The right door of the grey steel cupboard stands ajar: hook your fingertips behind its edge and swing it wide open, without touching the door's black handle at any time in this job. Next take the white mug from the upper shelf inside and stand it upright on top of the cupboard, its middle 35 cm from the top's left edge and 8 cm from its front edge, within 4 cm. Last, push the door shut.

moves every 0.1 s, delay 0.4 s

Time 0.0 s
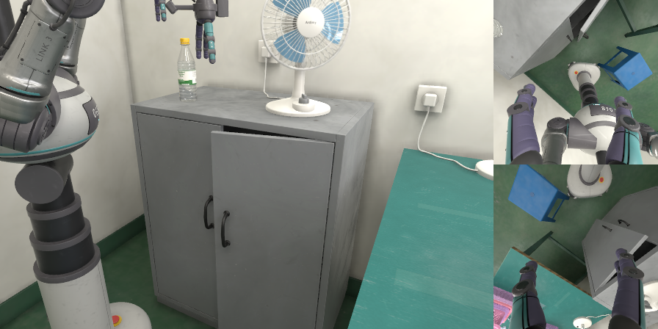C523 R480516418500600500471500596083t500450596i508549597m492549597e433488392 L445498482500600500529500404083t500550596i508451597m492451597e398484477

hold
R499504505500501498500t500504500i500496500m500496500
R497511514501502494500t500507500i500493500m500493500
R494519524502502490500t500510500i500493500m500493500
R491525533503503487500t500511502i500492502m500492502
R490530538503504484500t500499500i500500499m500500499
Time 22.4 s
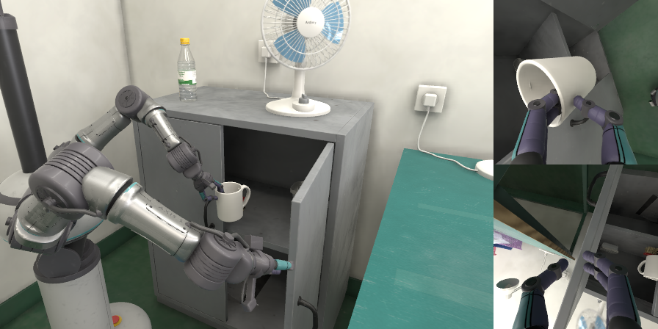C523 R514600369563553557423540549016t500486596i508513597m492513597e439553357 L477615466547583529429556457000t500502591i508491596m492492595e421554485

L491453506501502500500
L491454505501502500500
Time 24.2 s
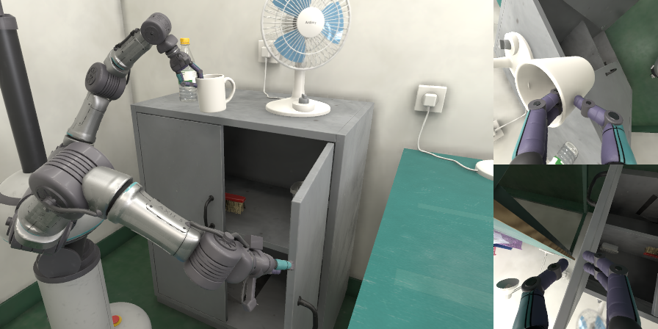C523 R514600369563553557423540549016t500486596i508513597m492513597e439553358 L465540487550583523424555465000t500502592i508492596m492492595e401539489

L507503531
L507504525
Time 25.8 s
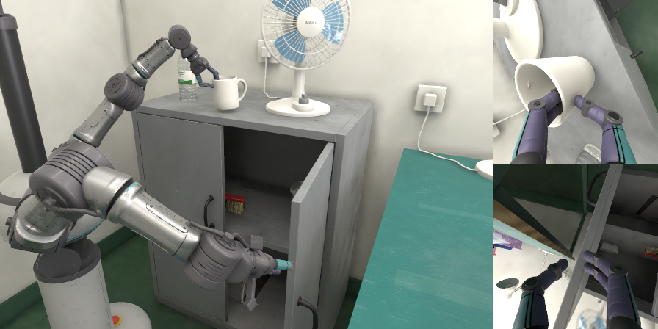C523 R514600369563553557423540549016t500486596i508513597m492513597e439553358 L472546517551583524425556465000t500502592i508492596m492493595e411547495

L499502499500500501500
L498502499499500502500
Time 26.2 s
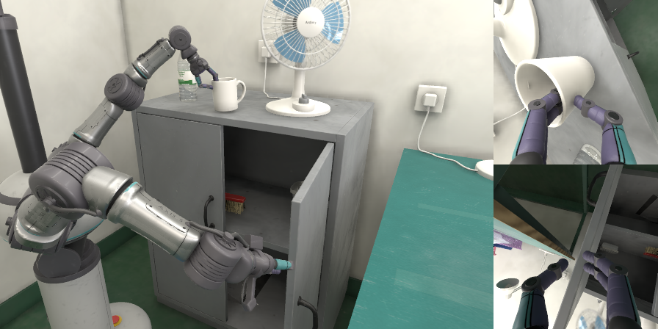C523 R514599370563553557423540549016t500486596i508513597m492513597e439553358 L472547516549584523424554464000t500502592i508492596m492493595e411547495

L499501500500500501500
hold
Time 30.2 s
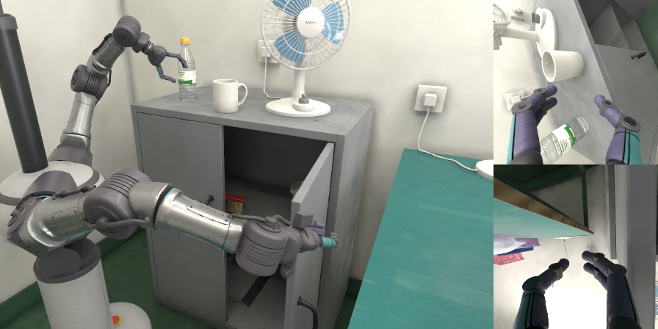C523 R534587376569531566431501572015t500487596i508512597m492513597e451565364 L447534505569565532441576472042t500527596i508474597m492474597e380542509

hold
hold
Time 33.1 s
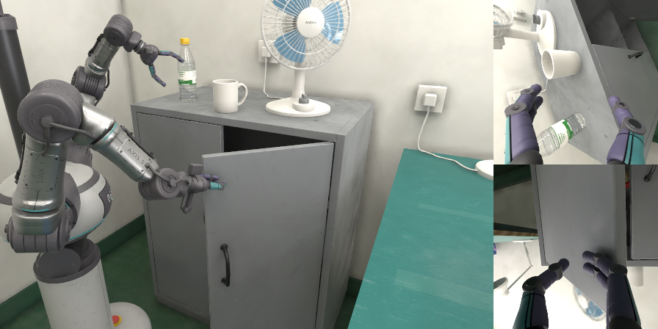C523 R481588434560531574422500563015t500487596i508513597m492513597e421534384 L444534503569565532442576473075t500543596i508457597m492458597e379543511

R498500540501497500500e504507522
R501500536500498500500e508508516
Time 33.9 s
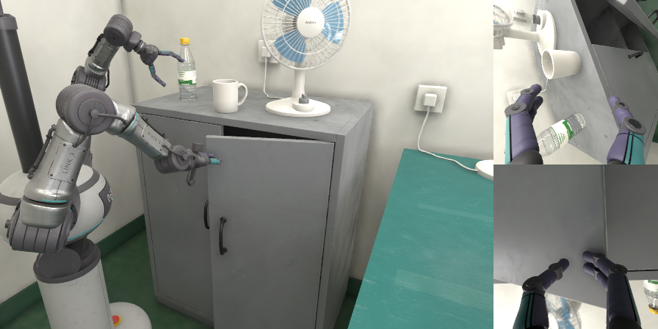C523 R477588470550531581415500553015t500487596i508513597m492513596e424538405 L444534503569565532442576473075t500543596i508457597m492458597e379543511

R504500518e507508509
R505500518e507509509
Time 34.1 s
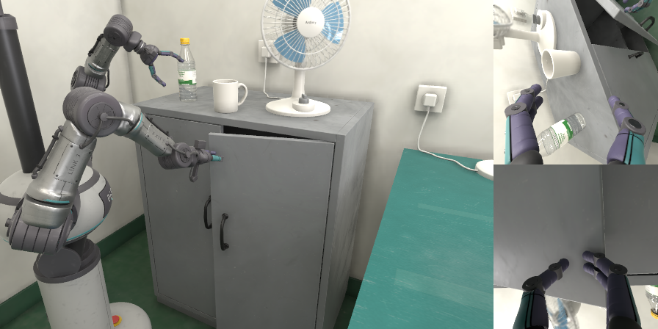C523 R478588475550531581415500553015t500487596i508513597m492513596e426540408 L444534503569565532442576473075t500543596i508457597m492458597e379543511

R506500516500501500500e504508510
R505500515
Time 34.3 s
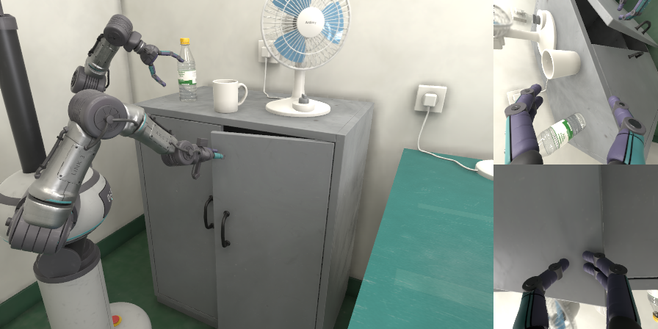C523 R479588479550531581415500553015t500487596i508513597m492513596e427542410 L444534503569565532442576473075t500543596i508457597m492458597e379543511

R504499513500501500500
R503500511500501500500
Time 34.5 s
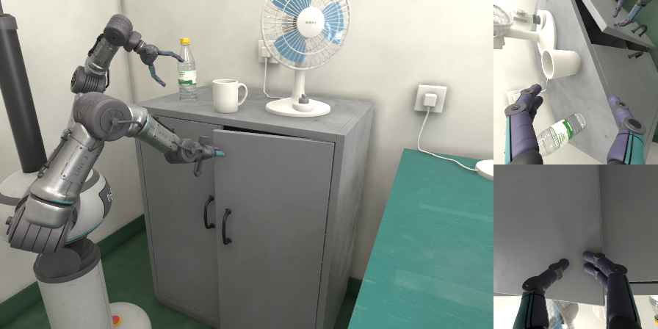C523 R480588483550531581415500553015t500487596i508513597m492513596e428544412 L444534503569565532442576473075t500543596i508457597m492458597e379543511

R503499510
R503500508
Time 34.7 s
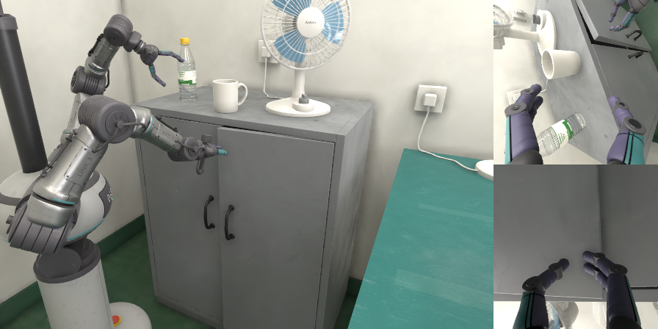C523 R481588486551531580415500553015t500487596i508513597m492513597e429545414 L444534503569565532442576473075t500543596i508457597m492458597e379543511

R503500507500501500500
R503499507
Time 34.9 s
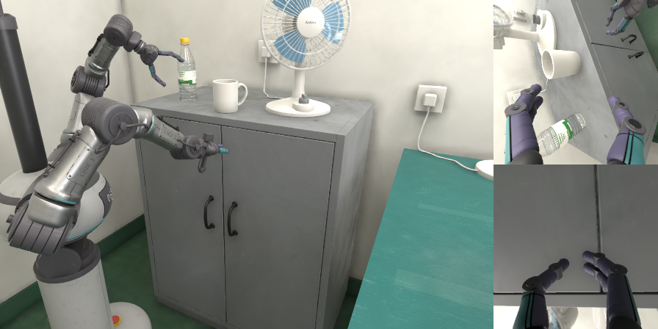C523 R482588489551531580416500554015t500487596i508513597m492513597e430547416 L444534503569565532442576473075t500543596i508457597m492458597e379543511

R503499507
hold
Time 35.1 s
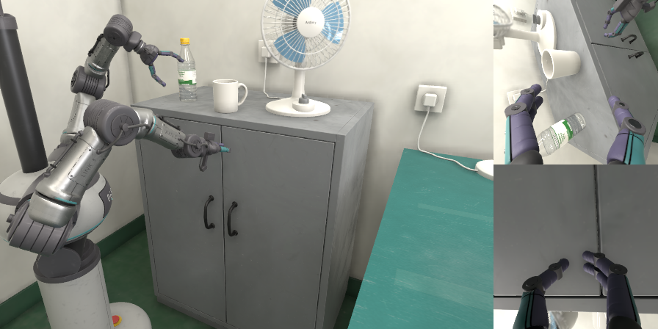C523 R482588491552531580416500554015t500487596i508513597m492513597e430548418 L444534503569565532442576473075t500543596i508457597m492458597e379543511

R501500501
hold
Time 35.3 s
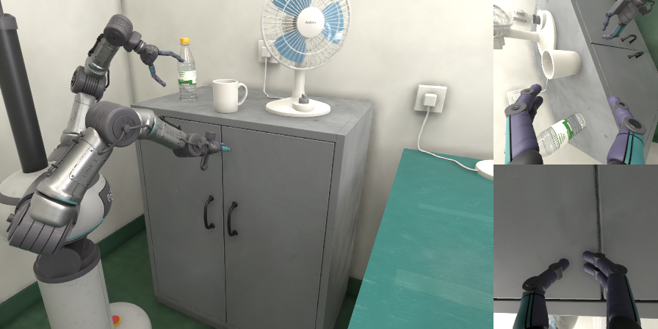C523 R483588493552531579416500555015t500487596i508513597m492513597e430549419 L444534503569565532442576473075t500543596i508457597m492458597e379543511

hold
R495498492t500498500i500502500m500502500
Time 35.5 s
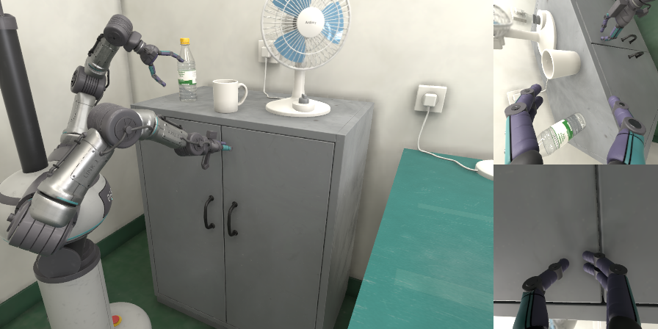C523 R484588494552531579416500555015t500487596i508513597m492513597e430550420 L444534503569565532442576473075t500543596i508457597m492458597e379543511

R489496484e494486488
R484495475t500494500i500505500m500505500e491481480
R480494470t500498500i500502500m500501500e489479475
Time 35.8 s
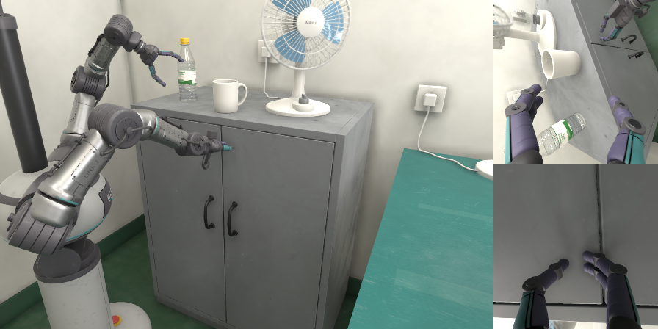C523 R484588494552531579416500555015t500487596i508513597m492513597e431551420 L444534503569565532442576473075t500543596i508457597m492458597e379543511

R479493469t500496500i500504500m500504500e487480475
R481494472t500498500i500502500m500502500e487483477
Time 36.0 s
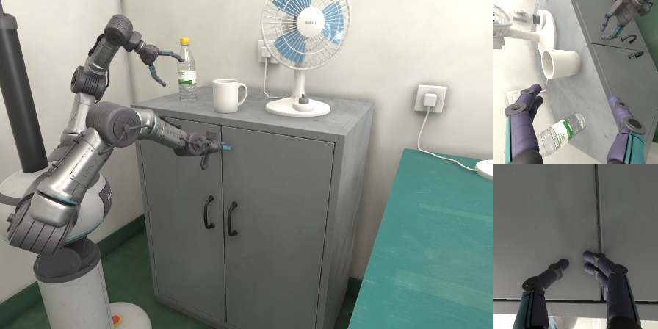C523 R482588492552531579416500555016t500486596i508514597m492514597e430550420 L444534504569565532442576473075t500543596i508457597m492458597e379543511

R485496478t500495500i500505500m500505500
R490497485t500493500i500507500m500507500
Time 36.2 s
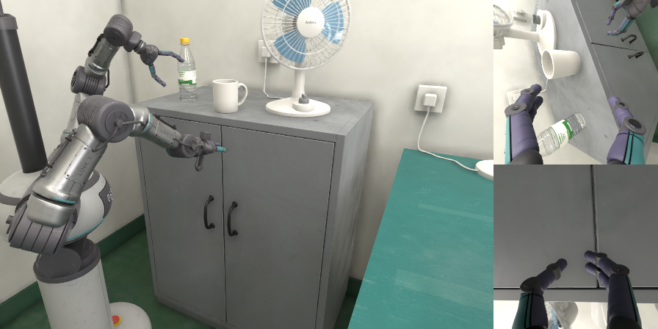C523 R479587486552531579416500555021t500484596i508516597m492516597e428546416 L444534504569565532442576473075t500543596i508457597m492458597e379543511

R495498492t500490500i500510500m500510500
Rt500489500i500512500m500512500
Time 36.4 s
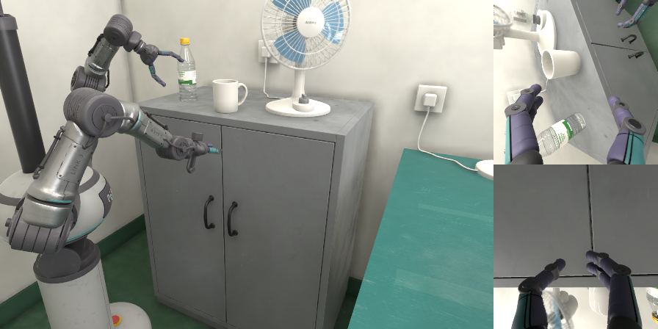C523 R474585480552531579416500555024t500482596i508517597m492517597e425541410 L444534503569565532442576473075t500543596i508457597m492458597e379543511

Rt500489500i500511500m500511500
R500500500t500493500
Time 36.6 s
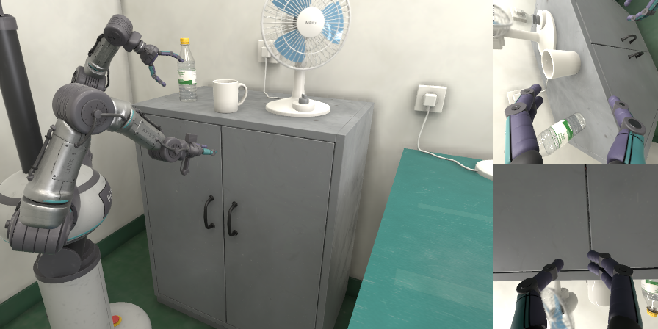C523 R471584475552531579416500555028t500480596i508519597m492519597e423538406 L444534503569565532442576473075t500543596i508457597m492458597e379543511

hold
hold
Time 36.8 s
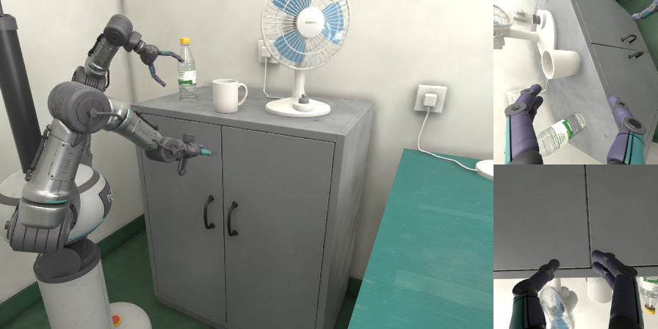C523 R471584474552531579416500555039t500474596i508525597m492525597e422537404 L444534503569565532442576473075t500543596i508457597m492458597e379543511

hold
hold
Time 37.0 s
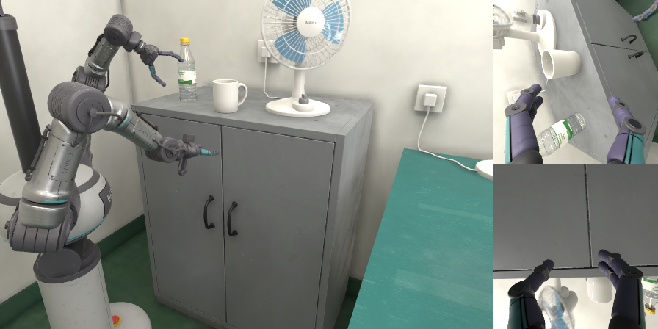C523 R471584474552531579416500555052t500468596i508531597m492531597e422537404 L444534503569565532442576473075t500543596i508457597m492458597e379543511

hold
hold
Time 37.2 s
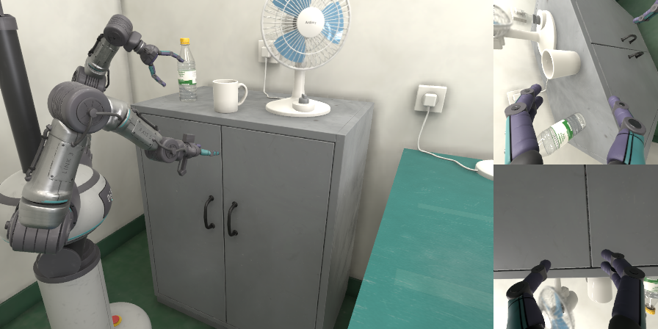C523 R471584474552531579416500555056t500466596i508534597m492533597e422537404 L444534503569565532442576473075t500543596i508457597m492458597e379543511

hold
hold
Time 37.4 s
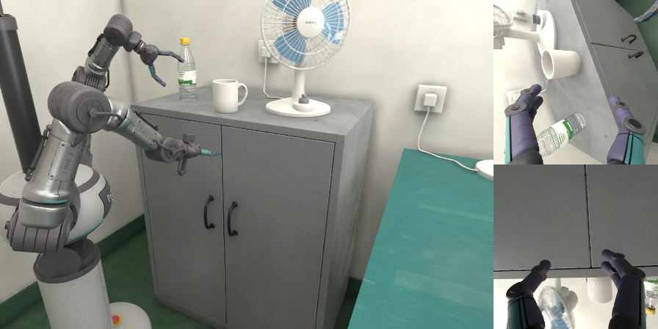C523 R471584474552531579416500555057t500466596i508534597m492534597e422537404 L444534503569565532442576473075t500543596i508457597m492458597e379543511

hold
hold
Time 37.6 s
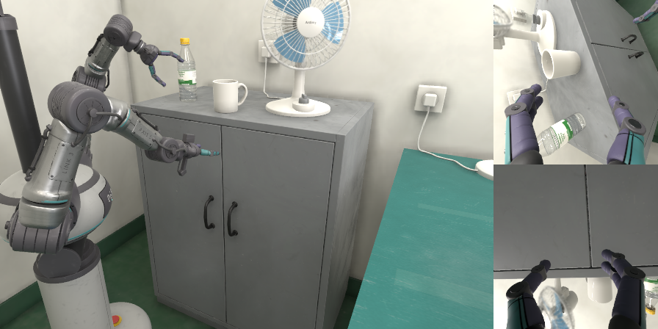C523 R471584474552531579416500555057t500466596i508534597m492534597e422537404 L444534503569565532442576473075t500543596i508457597m492458597e379543511

hold
hold
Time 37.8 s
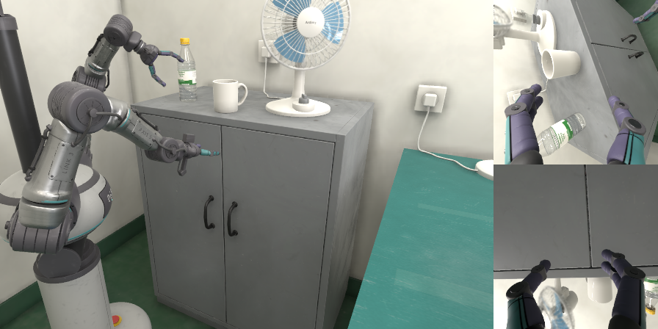C523 R471584474552531579416500555057t500466596i508534597m492534597e422537404 L444534503569565532442576473075t500543596i508457597m492458597e379543511

done
